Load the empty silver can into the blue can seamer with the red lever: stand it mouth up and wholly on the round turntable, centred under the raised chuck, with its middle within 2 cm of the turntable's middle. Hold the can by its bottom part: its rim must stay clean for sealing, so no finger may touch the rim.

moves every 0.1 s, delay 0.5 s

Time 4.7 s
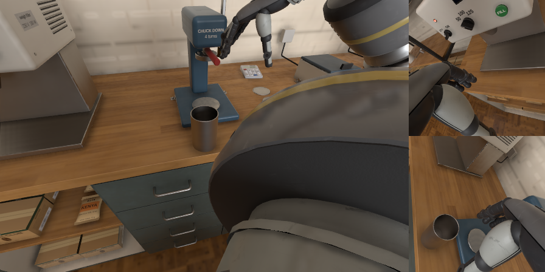C543 R520531343500600500415500552080t513490603i518589604m503590605r489590602l476588586e593543320 L407523289500600500586500448081t513510603i518411604m503410605r489410602l476412586e402500204

hold
Rt500499500i500502500
Rt500493497i500508496m500505498r500502499
Rt499487493i500512493m500512493r500508496l500504497
Rt500483489i500517489m500514491r500512493l499510493
Rt499486489i500516487m500513490r500518487l498515486
Rt499491492i500512490m500510492r500513490l498513488
Ri500506493m500507494r500509493l499508492
Rt500498498
Rt502499499i500501499l499503496
R501506498498502503500l499503496
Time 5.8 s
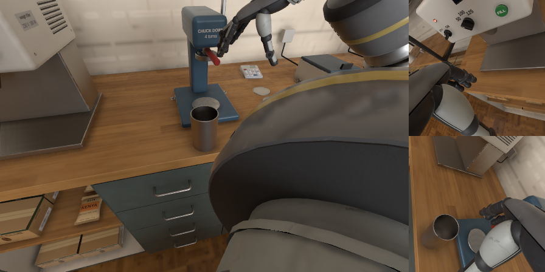C543 R520531343500600500415500552080t512480599i518596601m503597601r489595600l477589585e593543320 L407523289500600500586500448081t513510603i518411604m503410605r489410602l476412586e402500204

R504516495495505508500
R507523493492507511500
R508525493491508512500
R507527494491508512500l500501499
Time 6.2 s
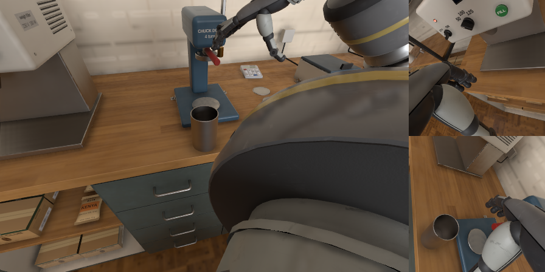C543 R520531343500600500415500552080t511469590i518610590m503610591r489610589l475602573e593543320 L407523289500600500586500448081t513510603i518411604m503410605r489410602l476412586e402500204

R507528495491508512500
R508528497491509513500
R508528499490509513500
R508528501490508513500
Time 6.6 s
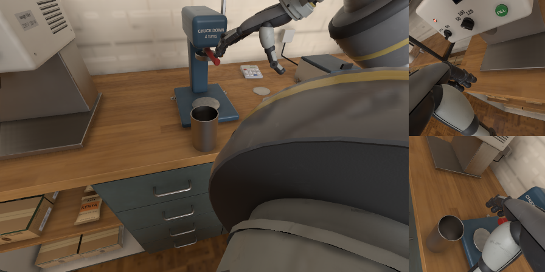C543 R521536341490599494418496557080t513468589i518610590m503611591r489611588l474605571e597549313 L407523289500600500586500448081t513510603i518411604m503410605r489410602l476412586e402500204

R508528504491508512500
R508527508491509512500e494523471
R508525512491509512500e493518478
R507523517491508512500
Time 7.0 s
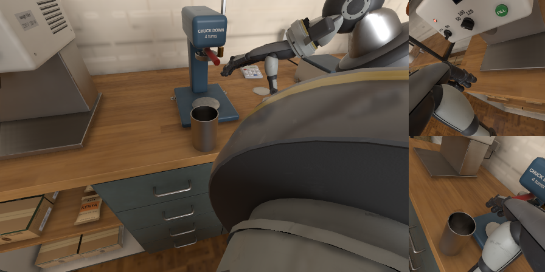C543 R523548339471594483428490568080t513468589i518610590m503611591r489611588l474605570e601562297 L407523289500600500586500448081t513510603i518411604m503410605r489410602l476412586e402500204

R507521520491508513500
R506520521491509513500
R504519521491509512500
R502520520491509512500
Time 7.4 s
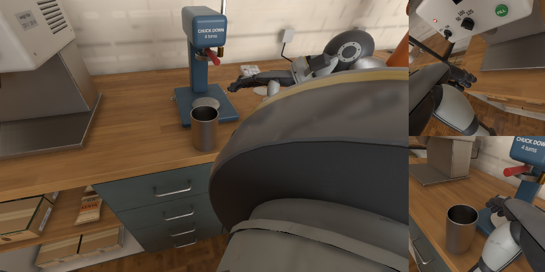C543 R526560340451583475439488578080t513468589i518610590m503611591r489611588l474605570e599573283 L407523289500600500586500448081t513510603i518411604m503410605r489410602l476412586e402500204

R499522518491508512500
R495524514491508512500
R491526510491509512500
R489524505492509512500
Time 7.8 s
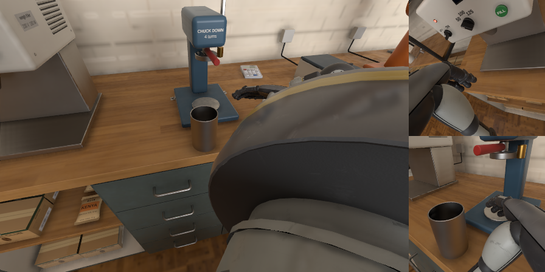C543 R528569348433568471452489587080t513468589i518610590m503611591r489611588l474605570e595581278 L407523290500600500586500448081t513510603i518411604m503410605r489410602l476412586e402500204

R488521500493507511500
R491514498495505507500
R496506499
R499501500
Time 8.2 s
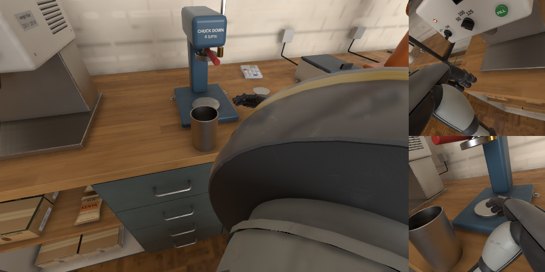C543 R527577356418551472464494593080t513468589i518610590m503611591r489611588l474605570e589588277 L407523290500600500586500448081t513510603i518411604m503410605r489410602l476412586e402500204

R500500500500500500500
Rt500501500i500499500r500499501l500499501
R494500498t500504503i500496503m500496503r500495504l501497504
R484500496t499507506i500492506m500493506r500492506l502494507
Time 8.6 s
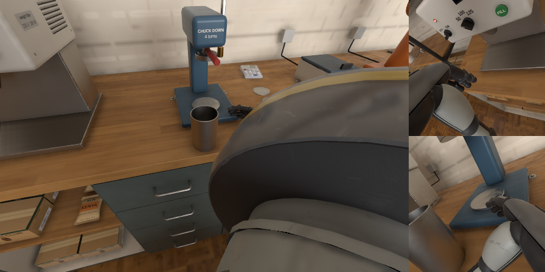C543 R523585357410535476474499597080t513468589i518610590m503611591r489611588l474605570e583595271 L407523289500600500586500448081t513510603i518411604m503410605r489410602l476412586e402500204

R474501494t499510508i500490508m500490508r500490507l502492508
R467502492t500509507i500491507m500490507r500494504l501496504
R467503491t500507505i500496503m500495504r500495504l500496504
R470504492t500501502i500499500m501500500r500497502l500498502
R474506494t500498498i500497501m500499500
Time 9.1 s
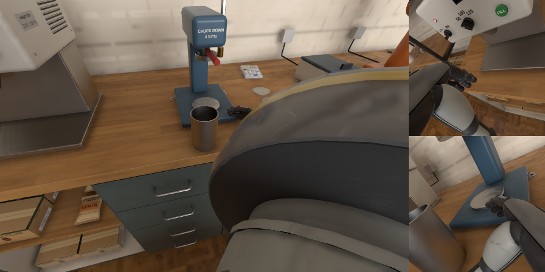C543 R521586357409534477475500597080t513470589i518609590m503610591r489610589l474604571e582596271 L407523289500600500586500448081t513510603i518411604m503410605r489410602l476412586e402500204

R478507495t500494496i500498501m500498501
R483507496t500499499
R488506496t500503502i500502499m500501500
R493504497t500506503i500501500m500500499
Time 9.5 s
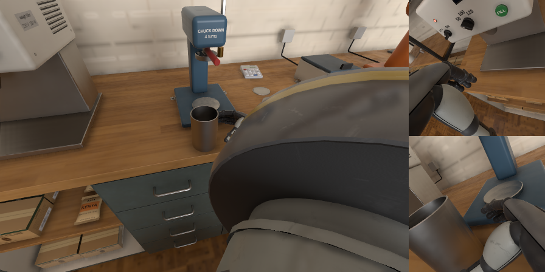C543 R509587353409534477475500597080t513480598i518599599m503599600r489601596l476598578e579598271 L407523289500600500586500448081t513510603i518411604m503410605r489410602l476412586e402500204

R497502499t500501500m500500501
Rt500501500m500499500
Rt500505502i500497501m500498501
Rt500499500i501498501m500498501r499498501
